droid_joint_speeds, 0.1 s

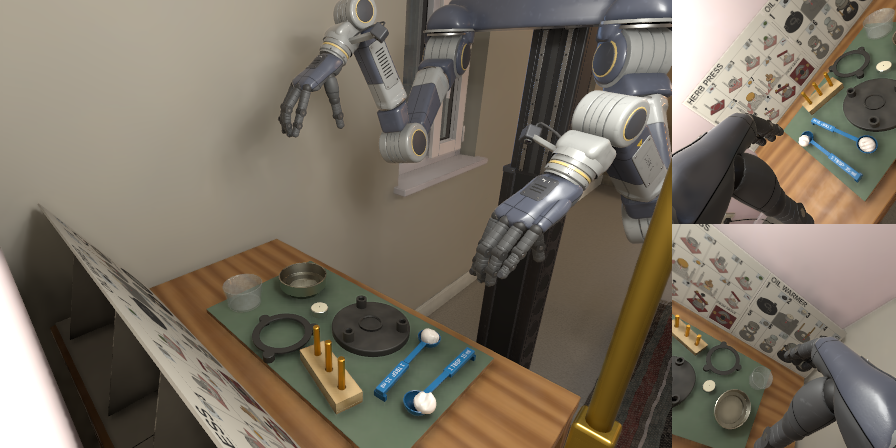R joints -16 56 14 99 -15 -116 -8, 540 -161 1220, 0 0 -100, 100 0 0, 96, tips 15 -12 123, 21 106 124, 4 106 125, -13 107 122, -28 104 102. L joints 52 32 -47 108 35 -90 -7, 490 248 1063, 0 -1 -100, -96 29 -1, 96, tips 15 12 123, 21 -106 124, 4 -106 125, -13 -107 122, -28 -104 102. Torso joints 716. Base. Camera 1015 492 1364, -57 -72 -41, -78 63 -2

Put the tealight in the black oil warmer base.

[-0.05, 0.00, -0.04, 0.09, -0.04, -0.07, 0.03, 0.00, 0.000, 0.000, 0.000, 0.000, 0.000, 0.000, 0.000, 0.000, 0.000, 0.000, 0.000, 0.000, 0.000, 0.000, 0.000, 0.08, -0.05, 0.01, 0.07, 0.03, -0.03, -0.06, 0.00, 0.000, 0.000, 0.000, 0.000, 0.000, 0.000, 0.000, 0.000, 0.000, 0.000, 0.000, 0.000, 0.000, 0.000, 0.000, 0.000, 0.149, -0.082, 0.21]
